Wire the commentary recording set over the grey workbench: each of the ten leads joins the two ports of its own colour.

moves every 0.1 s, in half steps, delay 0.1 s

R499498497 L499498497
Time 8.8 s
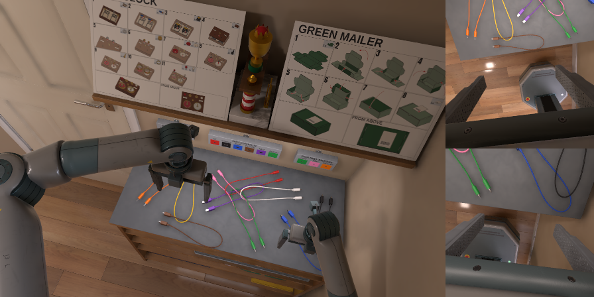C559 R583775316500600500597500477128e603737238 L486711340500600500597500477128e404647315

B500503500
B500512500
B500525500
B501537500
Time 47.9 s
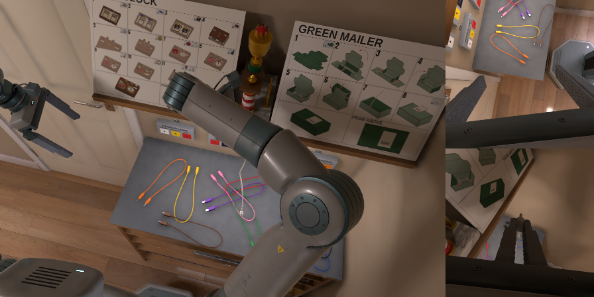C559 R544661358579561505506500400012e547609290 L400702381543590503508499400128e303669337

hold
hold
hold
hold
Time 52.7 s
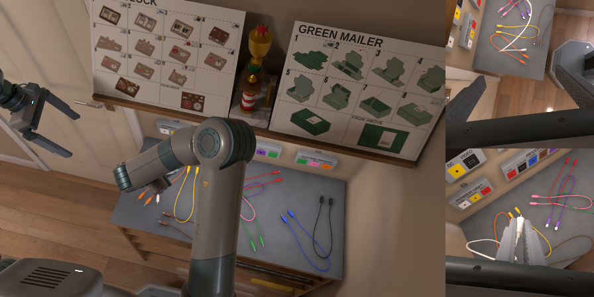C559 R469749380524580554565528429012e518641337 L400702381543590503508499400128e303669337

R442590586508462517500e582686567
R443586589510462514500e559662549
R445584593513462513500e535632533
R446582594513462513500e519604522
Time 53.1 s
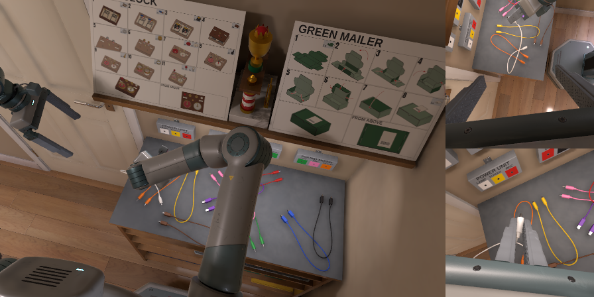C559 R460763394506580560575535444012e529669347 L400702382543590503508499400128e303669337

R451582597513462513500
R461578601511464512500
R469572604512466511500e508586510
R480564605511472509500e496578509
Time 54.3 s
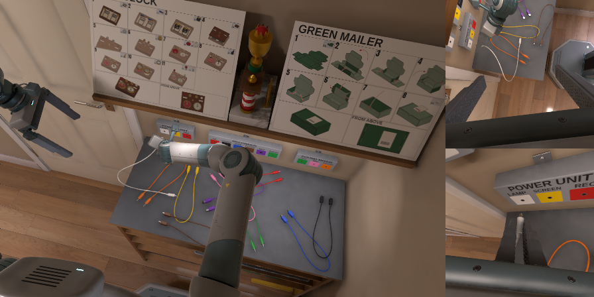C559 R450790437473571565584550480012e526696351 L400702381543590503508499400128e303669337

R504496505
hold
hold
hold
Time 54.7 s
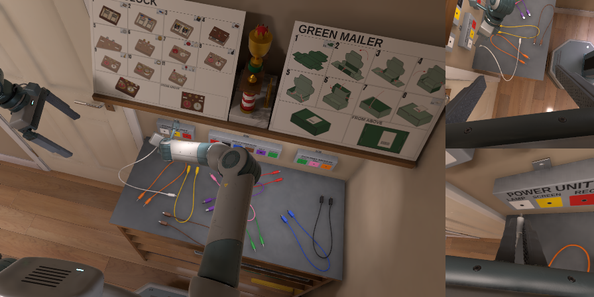C559 R450790439473571565584550480012e526696351 L400702381543590503508499400128e303669337

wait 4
R503496502503500499500
R504496508506502499500
R506496513
R506496516
R506496516e482498505
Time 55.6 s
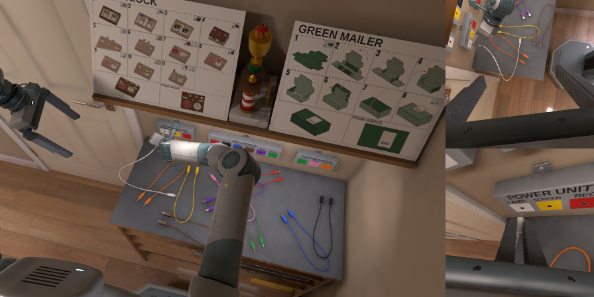C559 R451790441474570567584550481012e526697352 L400702381543590503508499400128e303669337

R506498516e481496504
R504498515
R506498516503502499500
R507496519
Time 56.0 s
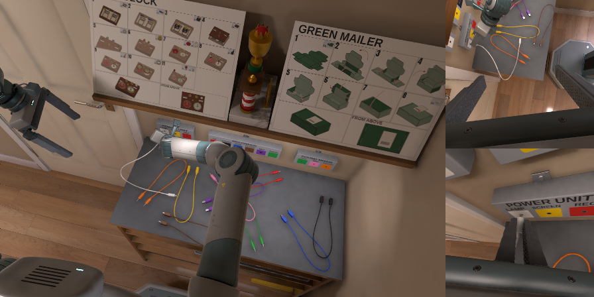C559 R452790444474570567584550480012e523696352 L400702381543590503508499400128e303669337

R507496522506502499500e494524501
R508496524e497528501
R507496522e500528500
R507496522
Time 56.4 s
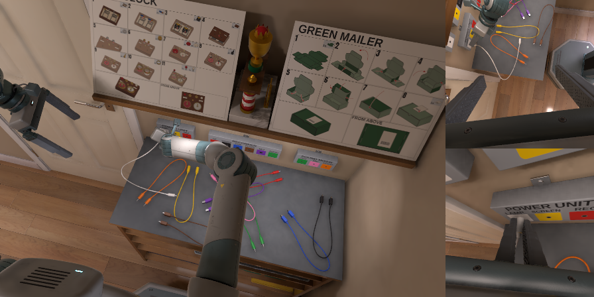C559 R452790445475570567585550480012e524699352 L400702381543590503508499400128e303669337

hold
hold
R507496522
hold
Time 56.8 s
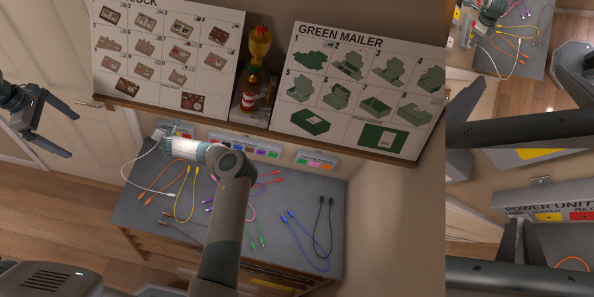C559 R452790445474570567585550480012e524699352 L400702381543590503508499400128e303669337

hold
R506496513504502501500
R504496505
R503496499502502501500
R502496494
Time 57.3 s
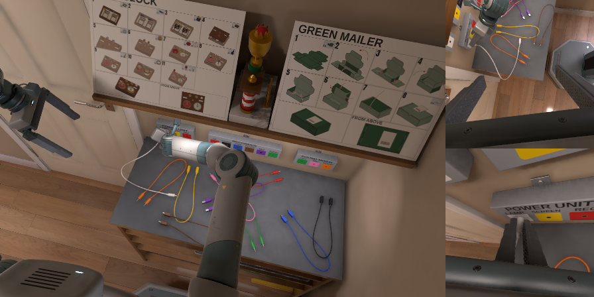C559 R452790445474570567584550481012e525699352 L400702382543590503508499400128e303669337

R500496493500500500500
hold
hold
hold
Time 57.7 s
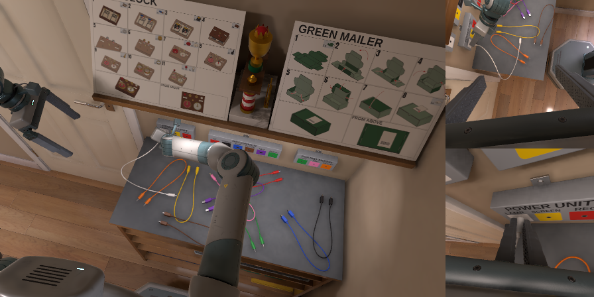C559 R452790445474570567584550480012e525699352 L400702382543590503508499400128e303669337

hold
R502496494500500500518
hold
hold
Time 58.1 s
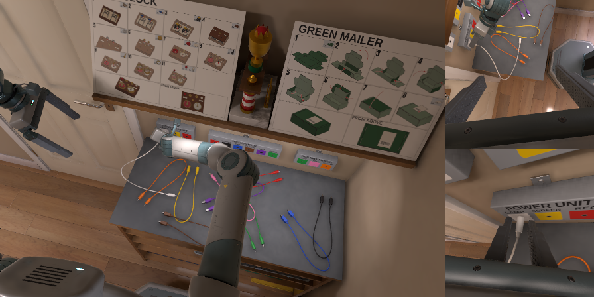C559 R452790445475570567584550480030e525699352 L400702381543590503508499400128e303669337

hold
R502496494 L506504499500500500460
R506482480 L524532500499502497460
R512462460 L546564500500504493460
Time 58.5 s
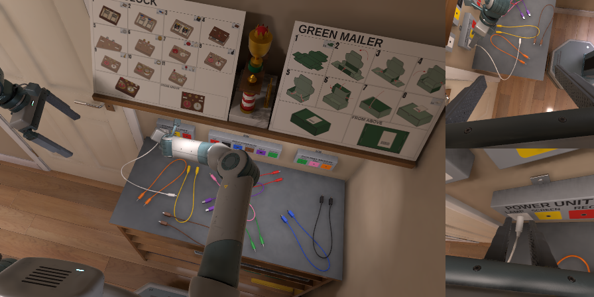C559 R452789444475570567584550480030e526699351 L401704382544590502508499400095e303669337

R518446437498500499500e544450488 L563592499501506491460e511530527
R519436421496500499500e543434486 L572606500502506489460e515536532
R520428410491500496500 L574612501501506488473e520536535
R526426400487500494500 L574614501501506488500
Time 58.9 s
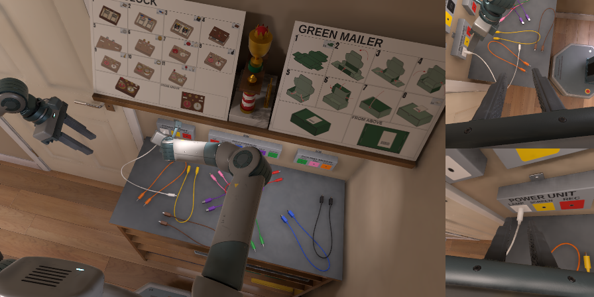C559 R455779432475571566585549479030e535688349 L413721382549587501504499400030e306675342

R532422394484500492500 L573614503501506488500
R542422394482500491500e538394465 L574614501501506488500
R551422395482502491500e538390458 L574614501501504488500
R559422398482502491540e538390451 L574614501501504488500
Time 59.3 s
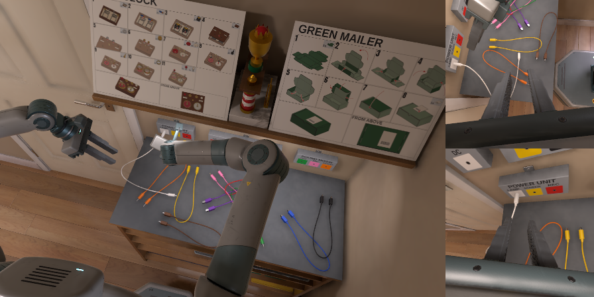C559 R461765414479578559587542475030e542670343 L425742383554584499500498400030e311683349

R567424400482502491540e542396444 L571616502501506488500
R570424403482500491540e545400436 L571616502502506487500
R575424403482500491540e548406429 L570616504503506488500
R576426404481500492540e550412422 L570616504502504489500
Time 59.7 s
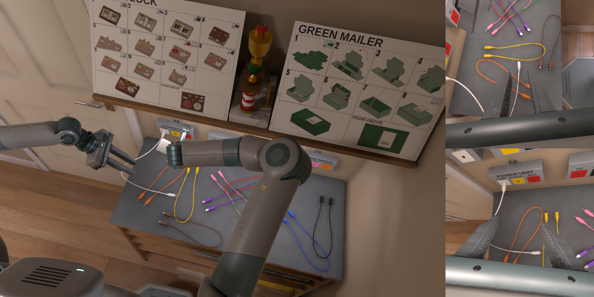C559 R473752398484584552589535471107e551652332 L438762384560580496496498400030e318693357

R580426406481502492521 L568618502502506489500
R583426409481502492500 L567618501501506488500e556574535
R585426410482502491500 L564620502501506488500
R586428411481500489500 L560620504501504488500
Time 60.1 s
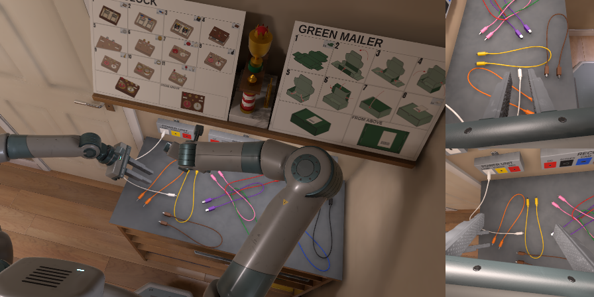C559 R487740382488590543590528467128e561639316 L449783384565576494492499400030e328706363

R590430413481500489500 L554618502502504489500
R591430414482500491500e560472403 L545612501502504489500
R592430417482502491500 L532590502
R595432417482502491500 L521564502502502494500
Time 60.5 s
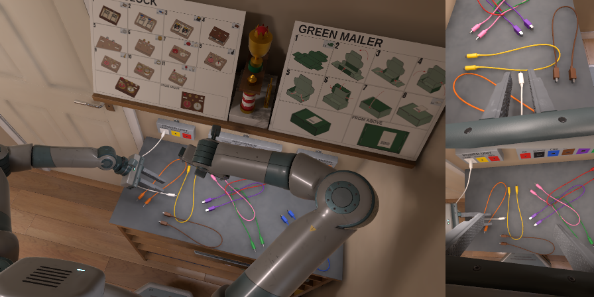C559 R503728368494594534591519464128e572634299 L457803385569572492489499401030e336722365

R596432418481502492500 L510532499
R600436420481502492500e567526415 L503514499
R603438425482502491500e563534420
R609446431482502491500e555534426 Le505496503
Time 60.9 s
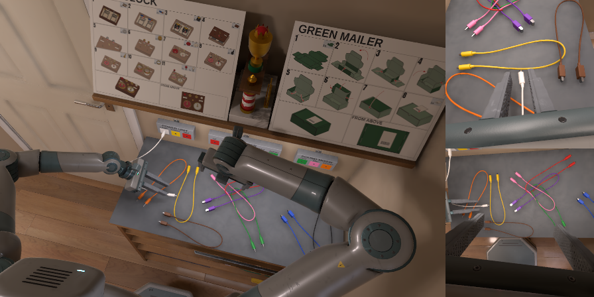C559 R520717354498597524592511462128e584637282 L459807385570571492488500401030e338726364

R610458444482500491500e547534437
R606474458482500491500e544546460
R587490474486500493500e534548482
R565502489487502494500
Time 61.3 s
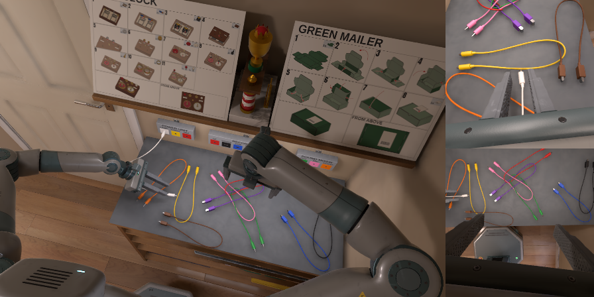C559 R538711346503599515592503461128e592644272 L459807385570571492489500401030e338725365

R536504497493502496500
R516502498
hold
hold
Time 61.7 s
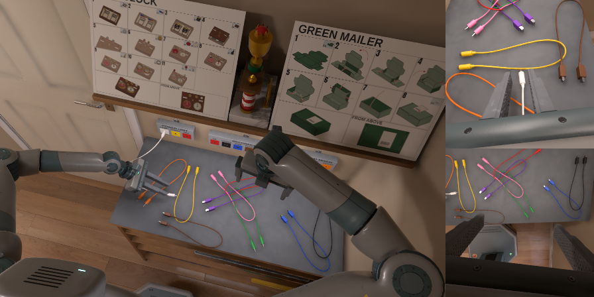C559 R543712346505599512592500460128e593646272 L459808385570571492489500401030e338725365

hold
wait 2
R497498498 L498498499
R494498498 L497498501
hold
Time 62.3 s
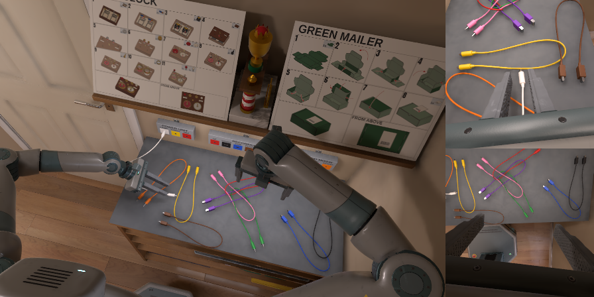C559 R543712346505599512592500460128e593646272 L459807385570571492488500401030e338725365

hold
hold
hold
L508512496
L517528492500498500500
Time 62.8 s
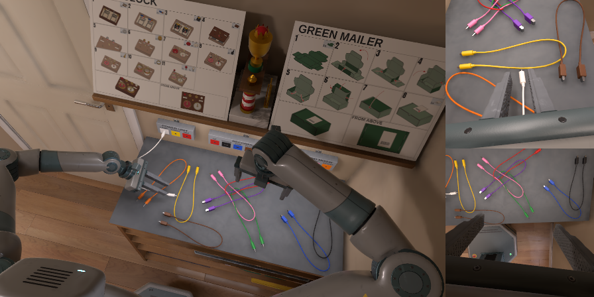C559 R542712346505599512592500460128e593646272 L459808385570571492489500401030e338725365

L523540491
L520542492
L513538494
L508534496
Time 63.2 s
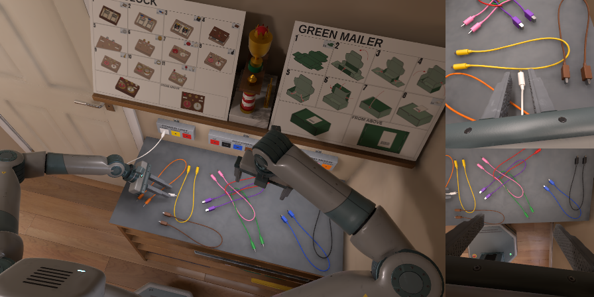C559 R542712346505599512592500460128e593646272 L463815384570571492489500401030e342730365

L504526498
L501520498
hold
hold
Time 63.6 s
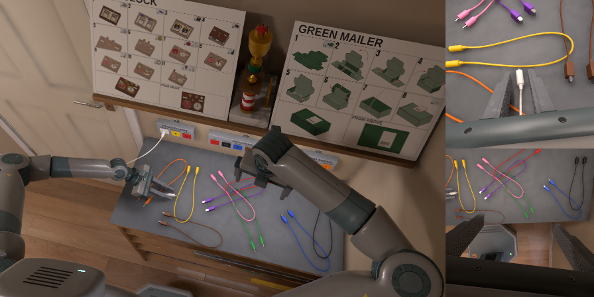C559 R542712346505599512592500460128e593646272 L463819384570571492489500401030e344733365

hold
L501498496
L502496497
hold
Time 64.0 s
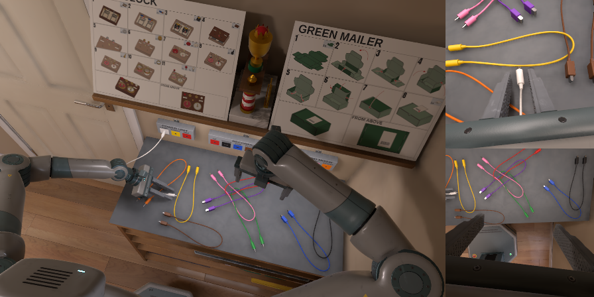C559 R542712346505599512592500460128e593646272 L463819384570571493489500401030e344733365

L502498497
L499500497
L499500497500500500470
hold
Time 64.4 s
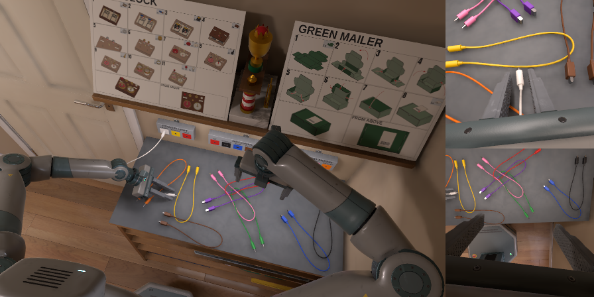C559 R542712346505599512592500460128e593646272 L464819384570571493489500401012e344733365

hold
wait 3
L498474499500498500500e498482506
L497448501498496499500e489462509
L496424507498488496500e479446510
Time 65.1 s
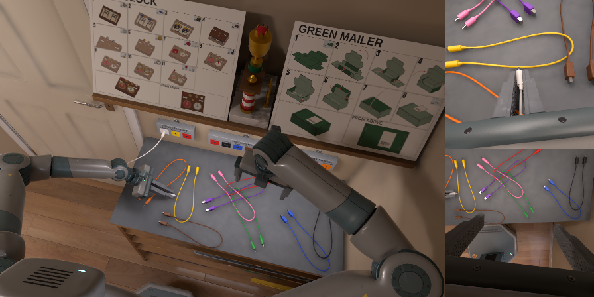C559 R542712346505599512592500460128e593646272 L463814384571570493491500400011e343730366

L492418509493480496500
L486416517490470493500
L479418524487464491500
L474422531486458488500
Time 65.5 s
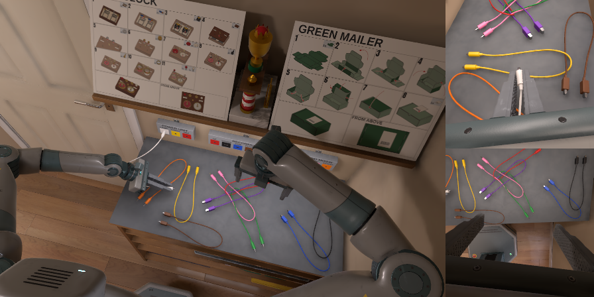C559 R542712346505599512592500460128e593646272 L461802387573568501506495400011e337720366

L471426536486456488500
L472428539486456488500
L468432541486456488500
L467432543486456488500
